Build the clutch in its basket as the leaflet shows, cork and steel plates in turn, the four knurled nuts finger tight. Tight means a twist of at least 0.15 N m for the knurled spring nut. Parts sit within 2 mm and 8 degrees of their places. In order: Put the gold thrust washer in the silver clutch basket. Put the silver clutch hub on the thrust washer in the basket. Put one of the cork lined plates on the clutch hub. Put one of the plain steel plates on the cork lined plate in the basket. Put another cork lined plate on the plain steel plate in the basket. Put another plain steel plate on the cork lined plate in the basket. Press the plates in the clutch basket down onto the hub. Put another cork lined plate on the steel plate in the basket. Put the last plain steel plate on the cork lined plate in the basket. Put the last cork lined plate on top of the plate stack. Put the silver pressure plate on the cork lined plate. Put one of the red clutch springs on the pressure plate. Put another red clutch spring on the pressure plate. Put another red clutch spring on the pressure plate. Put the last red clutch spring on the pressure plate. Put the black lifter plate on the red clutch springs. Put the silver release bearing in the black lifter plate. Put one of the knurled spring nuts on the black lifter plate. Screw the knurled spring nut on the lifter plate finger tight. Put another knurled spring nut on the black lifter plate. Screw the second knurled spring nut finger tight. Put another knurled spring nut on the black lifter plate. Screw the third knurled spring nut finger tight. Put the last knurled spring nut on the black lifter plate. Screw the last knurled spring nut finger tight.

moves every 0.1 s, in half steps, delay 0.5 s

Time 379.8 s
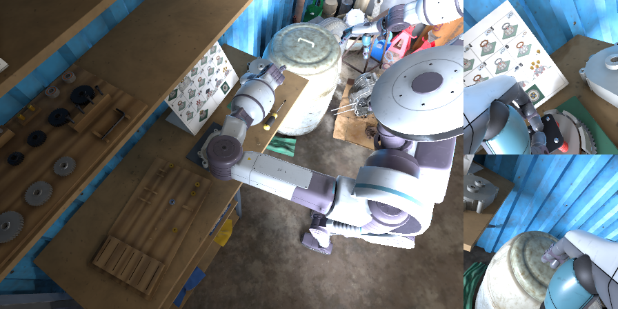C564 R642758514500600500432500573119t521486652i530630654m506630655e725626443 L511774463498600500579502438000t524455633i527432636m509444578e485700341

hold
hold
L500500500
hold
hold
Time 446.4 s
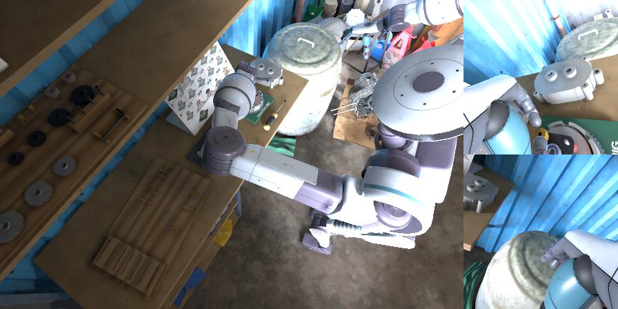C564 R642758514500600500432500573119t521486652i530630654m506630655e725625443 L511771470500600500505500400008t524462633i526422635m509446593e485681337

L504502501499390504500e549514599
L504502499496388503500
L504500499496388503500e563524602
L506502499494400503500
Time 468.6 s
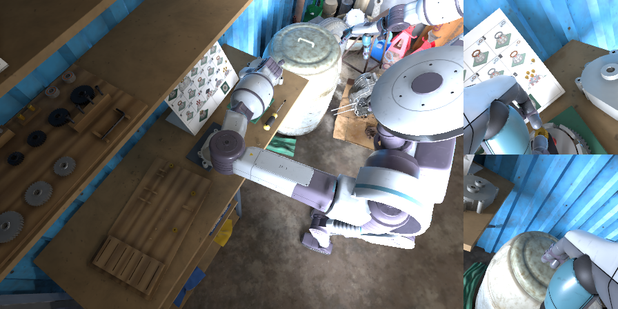C564 R642758514500600500432500573119t521486652i530630654m506630655e725626443 L510772469498600499570500428005t525461632i527427635m509445579e486699344

L500504500502562498500
L500504500500562498500
L498504500500564498500e511568516
L500504500500568498500e519592527
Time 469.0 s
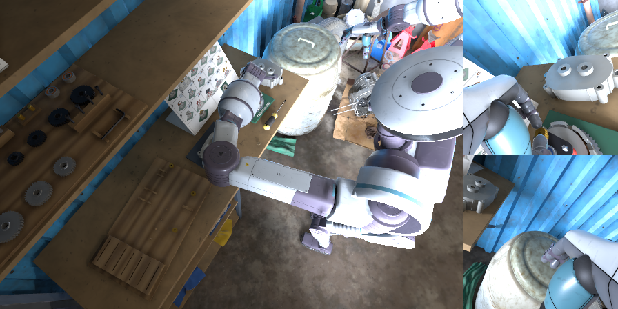C564 R642758514500600500432500573119t521486652i530630654m506630655e725626443 L510772470499600500517500401005t525461633i527426636m509444579e483699335

L500504500500568498500
L500504500498566498500
L500504500498564498500
L500504498498548498500
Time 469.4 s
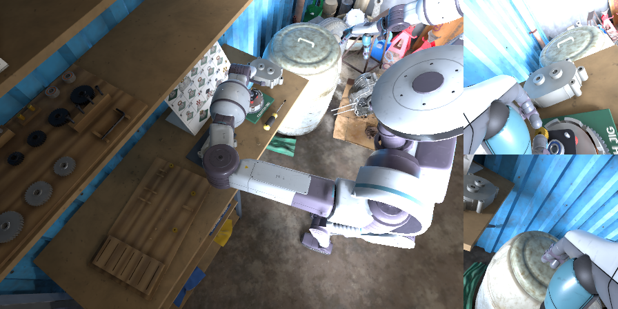C564 R642758514500600500432500573119t521486652i530630654m506630655e725626443 L510772470499600501472500404005t525461632i527426636m509444579e483702334

L500502498498524498500
hold
hold
hold
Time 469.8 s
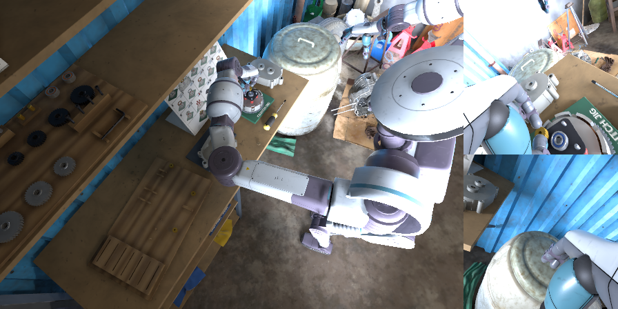C564 R642758514500600500432500573119t521486652i530630654m506630655e725625443 L511772471499600501431501427005t525460632i527426636m509444579e487716342

L498502498500520500500
L500502498500544502500
L500504500500572500500e543486578
L502504500498592500500e558458605
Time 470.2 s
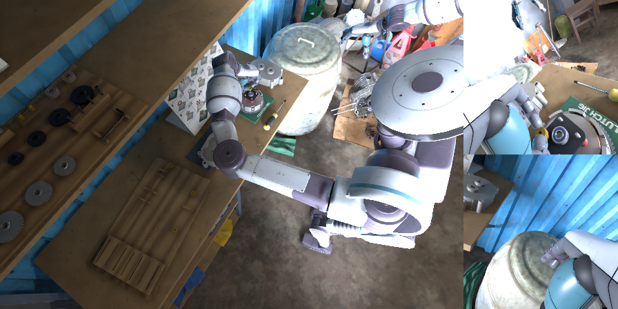C564 R642758514500600500432500573119t521486652i530630654m506630655e725625443 L511772471501600501417501444005t525460632i527426636m509444579e490718348

L502504500498602500500t499493497m500500499
L502504500498604502500t499492497e586462616
L502504498496604503500i502512494
L500502498496600503500
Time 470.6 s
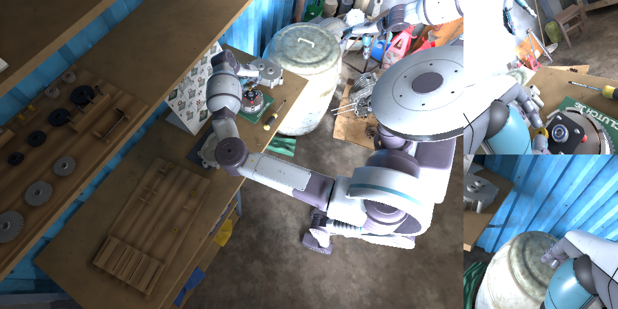C564 R642758514500600500432500573119t521486652i530630654m506630655e725625443 L511772471500600501412501452005t525460632i527426636m509444579e493718352

L502502498496582503500e569478569
L500502498496560503500e546472540
L498502498499534504500
hold
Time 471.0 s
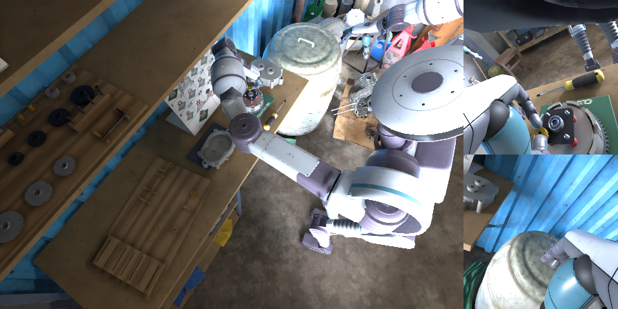C564 R642758514500600500432500573119t521486652i530630654m506630655e725625443 L512772471501600502403501524005t525461632i527426635m509444579e506712373

L498502498498502502500
L498502500498500500500
hold
L498502500
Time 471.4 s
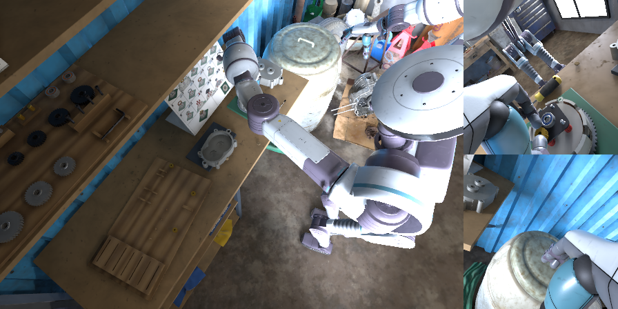C564 R642758514500600500432500573119t521486652i530630654m506630655e725625443 L512772470501600501433501574005t525461633i527426636m509444578e519706387

Lt500493497i502509495
Lt500498499i501503499
Lt500501500i500499500
hold
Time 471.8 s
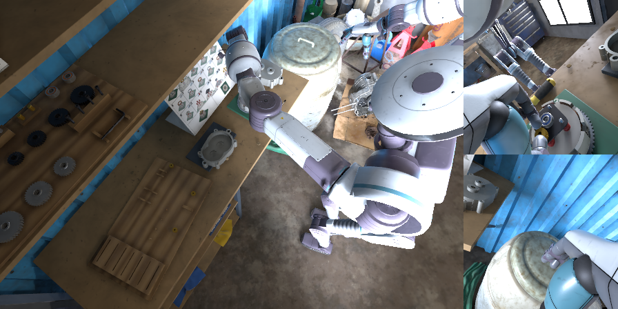C564 R642758514500600500432500573119t521486652i530630654m506630655e725625443 L512772470500600500437500578005t524461633i527426636m509444578e521705388

Lt500502500
Lt500502500i500499500
Lt500502500i500498500
Lt500501500
L500500500500496500500t500499500
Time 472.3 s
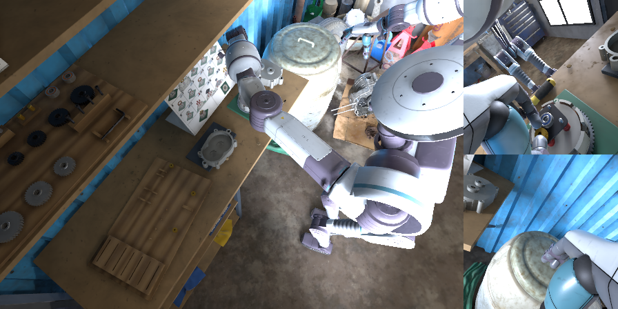C564 R642758514500600500432500573119t521486652i530630654m506630655e725625443 L512772470500600500437500578005t524461633i527426636m509444578e521705389

L500498502500476500500t500499500
L498494502500450500500i499498499m500501505e469502473
L496496501500420500500m500501507
L494496499502396500500i500499500m500500507e409514411
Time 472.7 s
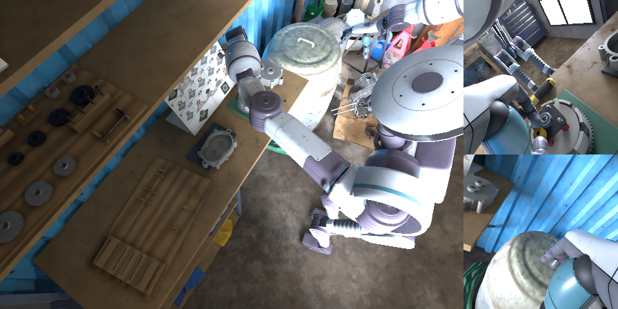C564 R642758514500600500432500573119t521486652i530630654m506630655e725625443 L511772470500600500437500578009t524463633i527424636m509444578e521705388

L494498499502384498500m500500507
L494496499504380497500m500500507e394516367
L496500499504382497500m500501506
L497496496506388497500t500500501e417498369
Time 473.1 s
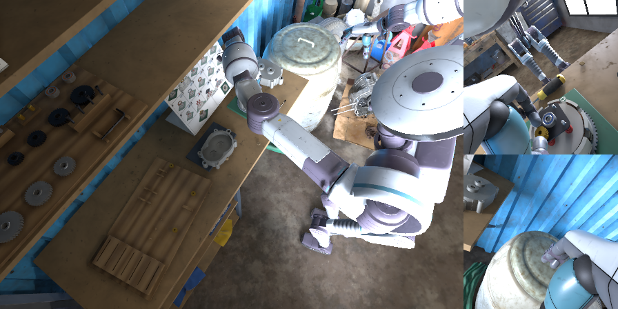C564 R642758514500600500432500573119t521486652i530630654m506630655e725625443 L512771471499600499421500561008t524462633i526422635m509445581e518706386

L497496496506400497500
L499498496506412497500e453470407
L500500498506420497500m500500501
L500498498506428499500
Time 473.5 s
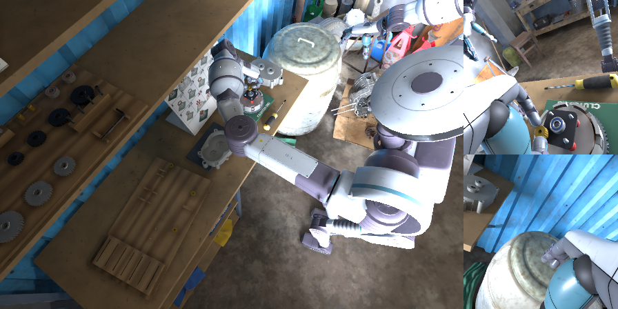C564 R642758514500600500432500573119t521486652i530630654m506630655e725625443 L511772471498600499401498483008t524462633i526422636m509445590e500709366

L500498498504436499500e485432462
L500498498504442499500
L500498498502444500500
L502502498502446500500e501446496
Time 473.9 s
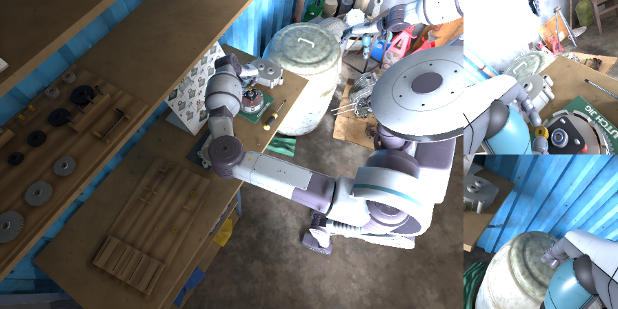C564 R642758514500600500432500573119t521486652i530630654m506630655e725625443 L510771470499600499434499425008t524462633i526422636m509446592e487705344

L502500498502444500500e499484496
L500500498500442502500e494534491
L498498498500440502500e495568493
L498502498500438502500e498566502
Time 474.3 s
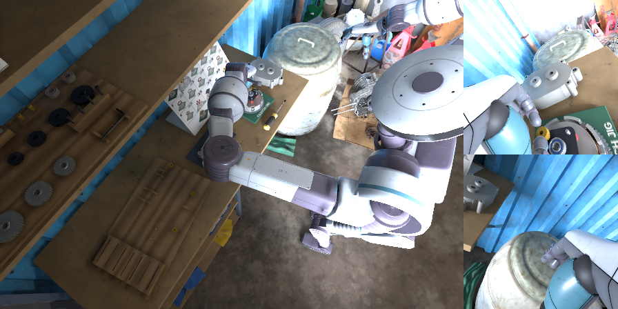C564 R642758514500600500432500573119t521486652i530630654m506630655e725626443 L510771470500600500474500403008t524462634i526422636m509446593e483692337

L500500498500428502500
L502500498500416502500
L504498499499404504500e529504568
L504500499498392502500e541504590
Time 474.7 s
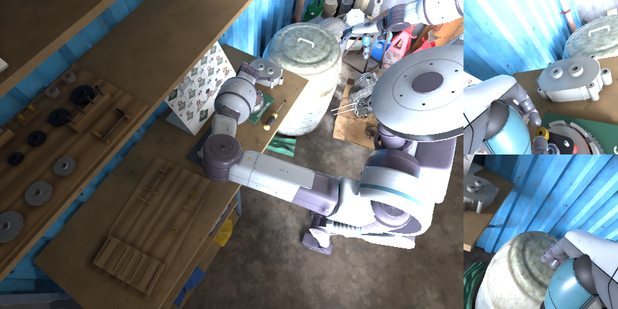C564 R642758514500600500432500573119t521486652i530630654m506630655e725625443 L510771470500600500514500401008t524462634i526422636m509446593e483688336

L506500501496382503500
L504502499496378503500e563524612
L504502499495388505500
L504504499495410505500
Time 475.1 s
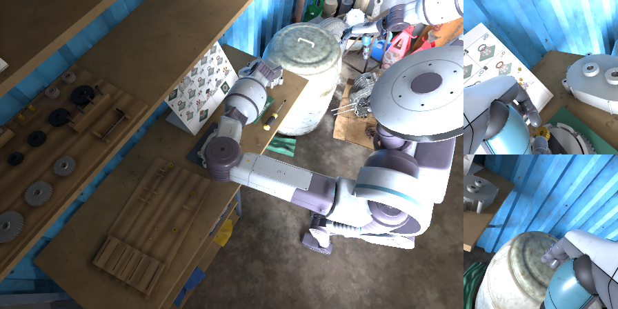C564 R642758514500600500432500573119t521486652i530630654m506630655e725625443 L510771469501600501557500418008t524462634i526422636m509446593e484698339

L506506499494438503500e545524559
L502504500496468503500
hold
hold
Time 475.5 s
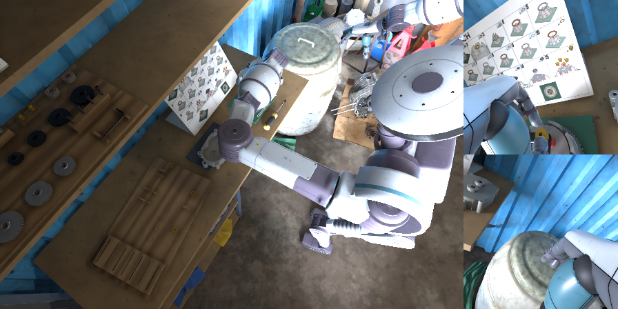C564 R642758514500600500432500573119t521486652i530630654m506630655e725625443 L510771469501600502600499495008t524462634i526422636m509446593e493702357

hold
Li500503500
Li500505500
Li501505500
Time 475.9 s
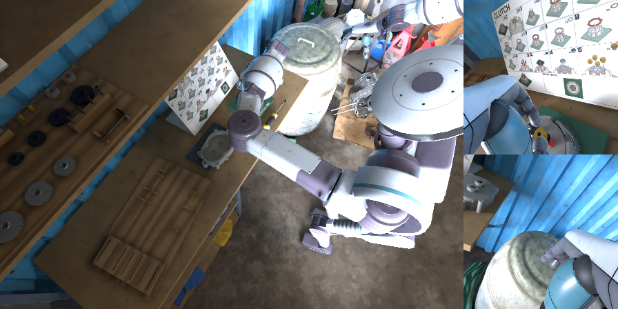C564 R642758514500600500432500573119t521486652i530630654m506630655e725625443 L511772469499600500595500532008t524463634i526422636m509446593e502706369

Li501505500
Li500501500
Lt500496498i500503498m500500499
Lt501491496i501507496m500500496
Lt501490496i502509495
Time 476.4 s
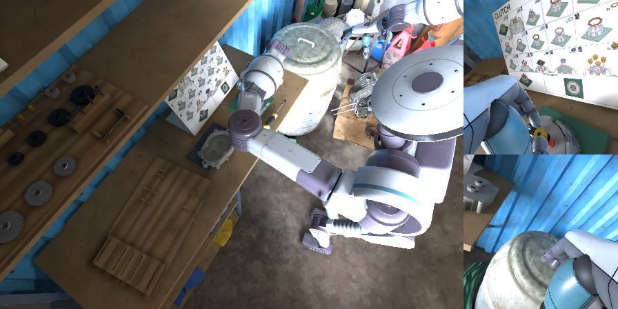C564 R642758514500600500432500573119t521486652i530630654m506630655e725626443 L511772469499600500595501532008t524463634i526423636m509446593e502706370

L502500500500508500500t500492497i501506497m500500496
L502500500500526500500t501491497i502508497m500500496
L500500500500550498500t501490496i502509496m500500496
L498500498500578498500i502510496m500500496
L498502498500596500500e444496415
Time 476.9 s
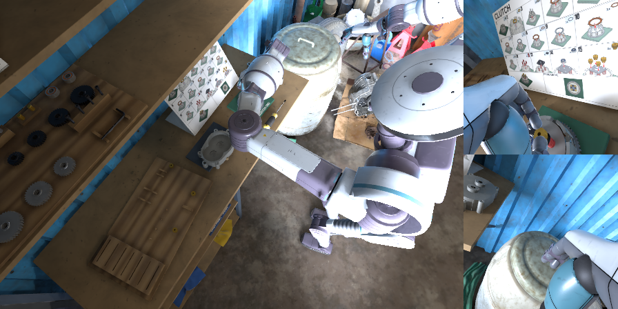C564 R642758514500600500432500573119t521486652i530630654m506630655e725625443 L511772469499600500595501532005t524462633i527427635m509446593e502706370

L496502499502602500500t500489495i501511495m500500496
L496502501502604498500
L498502500502604498500e454494405
L498502498502596498500t500488495i502511494m500499497
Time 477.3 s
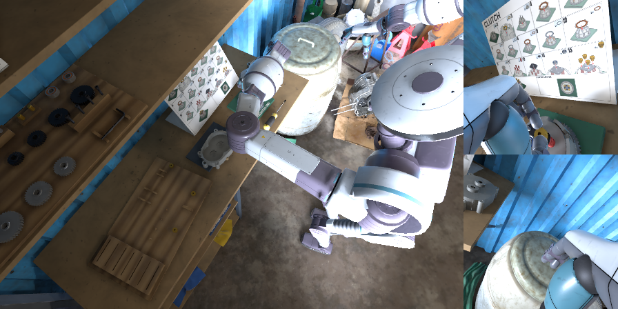C564 R642758514500600500432500573119t521486652i530630654m506630655e725625443 L511772469499600499599501515004t525461633i528427636m509446586e499705366

L498502498502578498500e474496438
L498502498504554497500
L498502498504526497500
L498502498502508498500
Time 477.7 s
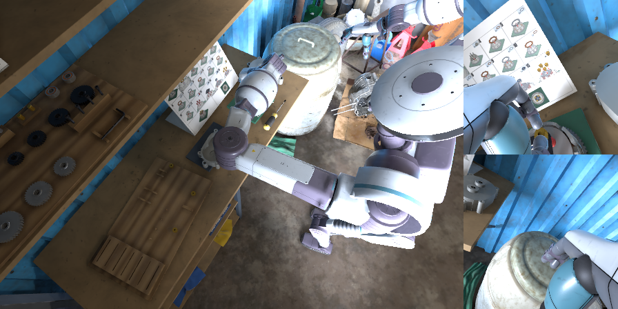C564 R642758514500600500432500573119t521486652i530630654m506630655e725625443 L511772469499600499589501455004t525461633i527427636m509446583e489703349

hold
hold
Lt500493497i501507497
Lt500499500i500501500
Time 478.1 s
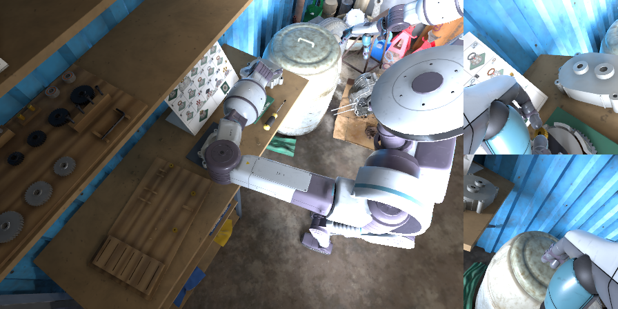C564 R642758514500600500432500573119t521486652i530630654m506630655e725625443 L511772470498600499547500412004t525461634i527427636m509445579e484702337

Lt500501500i500499500
hold
Lt500502500i500499500
Lt500502500i500499500
Lt500505500i499496500
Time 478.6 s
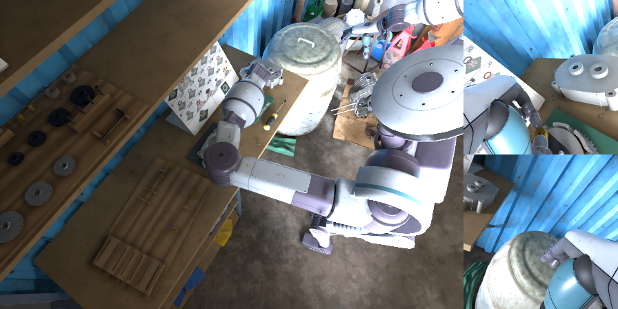C564 R642758514500600500432500573119t521486652i530630654m506630655e725625443 L511772470499600500540501409004t525461634i527427636m509445579e483702336

Lt500503500i499496499
hold
Lt500499500i500498500m500501506
L500498500500508500500t499499500i500499500m500502509
L502496500500528500500t499498500m500502509
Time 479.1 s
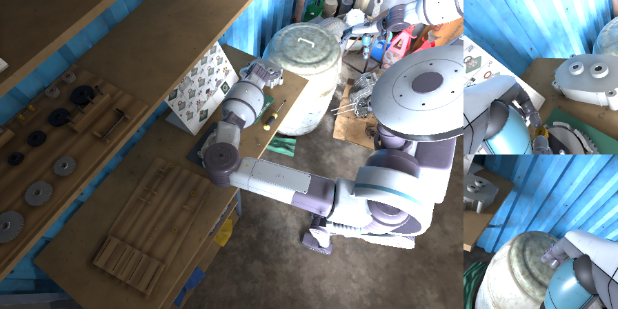C564 R642758514500600500432500573119t521486652i530630654m506630655e725625443 L510772470499600500540501409007t525462634i527425636m509445579e483702336

L502494500500548498500m500500508e493476485
L500496500500558498500e494470487
L498496502500562500500
L500498502500562498500m500499502
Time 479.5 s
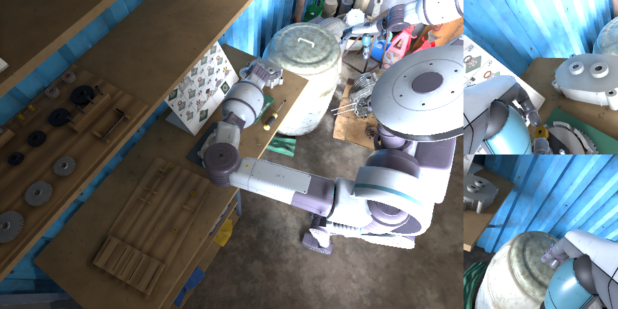C564 R642758514500600500432500573119t521486652i530630654m506630655e725625443 L510772469499600500540501409012t525465634i526421635m509445580e483702336

L501498504502564498500
L500500502502564498500
L500500502500564498500e514570520
L500500502498566498500e525594534
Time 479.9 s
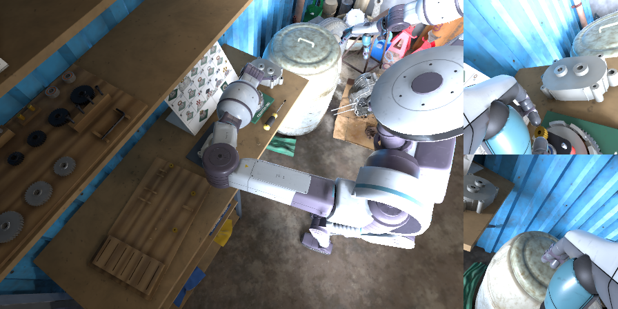C564 R642758514500600500432500573119t521486652i530630654m506630655e725625443 L511772469499600500513500401009t524463634i526420635m509447591e482699334

L502502502498576498500
L505504503498586498500
L503500504500580498500
L505506503498568498500
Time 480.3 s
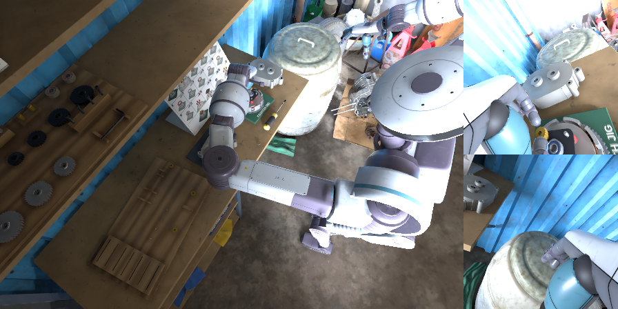C564 R642758514500600500432500573119t521486652i530630654m506630655e724625443 L511771470499600501474501404010t524463634i526420635m509446593e483704334

L502510502498544500500
L502510502
L500508498
hold
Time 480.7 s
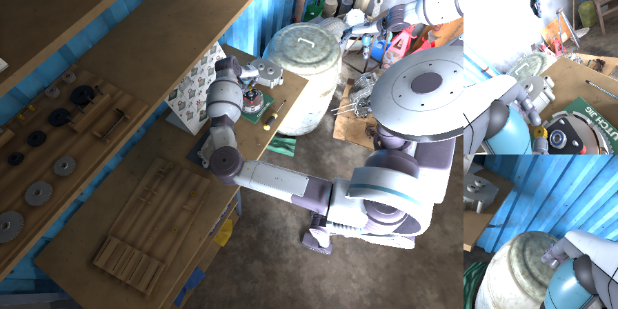C564 R642758514500600500432500573119t521486652i530630654m506630655e725625443 L511771470500600501425501434010t524463634i526420635m509446593e488719344

hold
hold
Li500501500
Lt500496500i501504500
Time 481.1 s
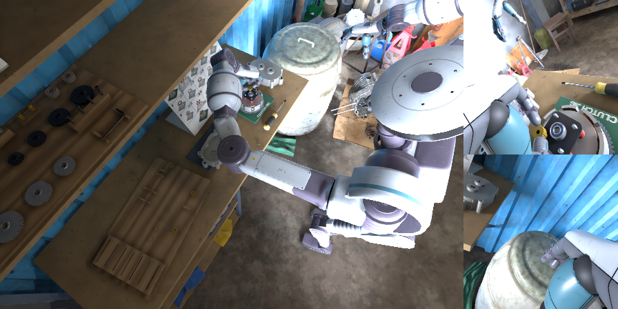C564 R642758514500600500432500573119t521486652i530630654m506630655e725625443 L511773471501600501407501463010t524463634i526420635m509446593e494721354

Li501505500
Lt500496500i501505500
Lt500500499i500501499
Lt501493496i501507496m500500497
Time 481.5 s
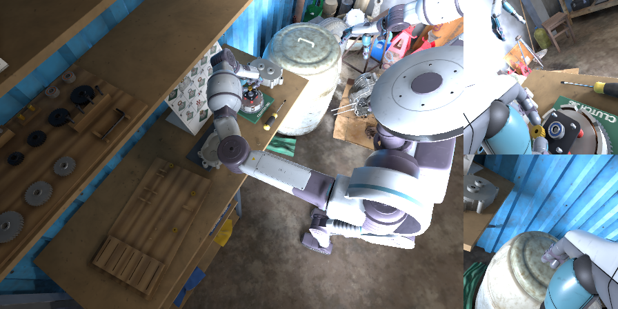C564 R642758514500600500432500573119t521486652i530630654m506630655e725625443 L511773471501600501407501462010t524463634i526420635m509446593e494721354

Lt501486493i502513493m500501496
Lt502483491i503516491
L500498500500502500500t502484492m500500496
L500498502500516500500t502483492i503517492m500500496
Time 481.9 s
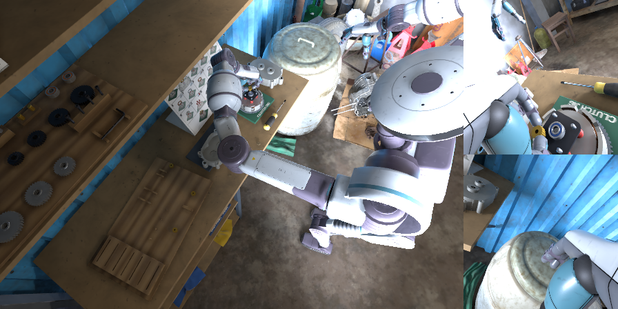C564 R642758514500600500432500573119t521486652i530630654m506630655e725625443 L511773471500600501407501462006t524461634i527423636m509446593e494721354

L503498504500536500500m500500496e522478543
L503496504500550500500m500500496e529458560
L503496504498556502500
L502496502498542502500t500484492m500500496
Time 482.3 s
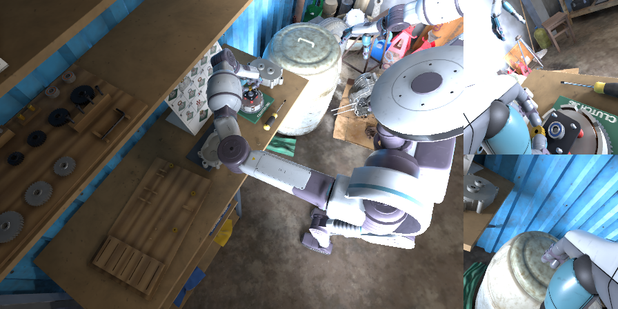C564 R642758514500600500432500573119t521486652i530630654m506630655e725625443 L511774471501600501407501462003t525459632i527425634m509446589e494721354

L502496502498520500500
L502496502498506500500i503516491m500500497
hold
Lm500499498
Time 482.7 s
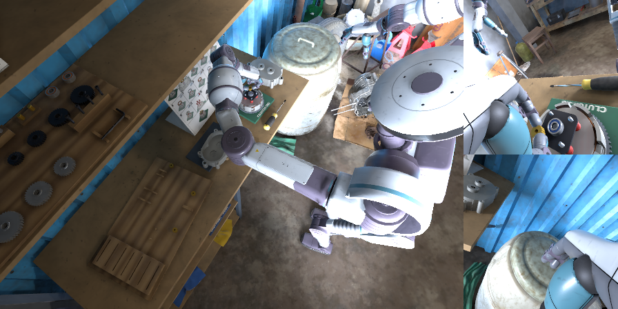C564 R642758514500600500432500573119t521486652i530630654m506630655e725625443 L511774471501600501402501483003t526459633i526425635m509446585e497717361

L502496502500516500500
L502496502500540500500e533482545
L503496504500538500500
L505496503498520502500
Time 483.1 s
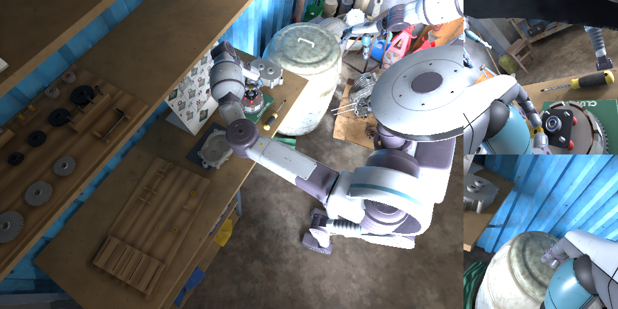C564 R642758514500600500432500573119t521486652i530630654m506630655e725625443 L511774471501600500400501502002t527458632i527426635m509446580e502715367

hold
L502496502
Lt498485493i503516490m500499500
L503496504500514500500
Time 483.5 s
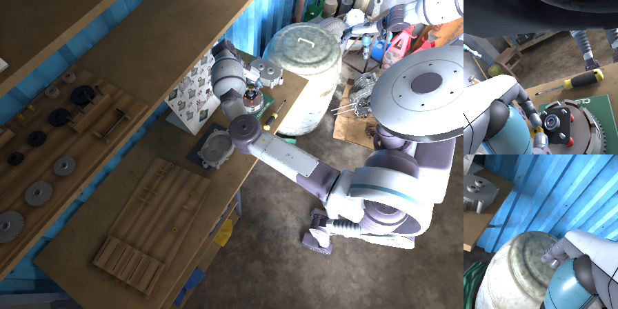C564 R642758514500600500432500573119t521486652i530630654m506630655e725625443 L511774471501600501402501518002t527458632i527426635m509445579e504714371

L502496502500530500500
L503496504500528500500
L503496504498514502500
hold
